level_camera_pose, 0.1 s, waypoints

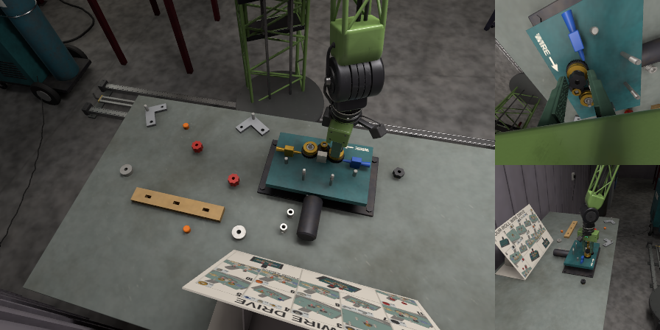R 159 707 485, 0 100 0, -39 0 -92, 34. Base. Camera 1648, -8 84 54, 100 10 0
R540677371500600500461500408034 B500500500

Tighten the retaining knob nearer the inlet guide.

R540677371500600500494500400034
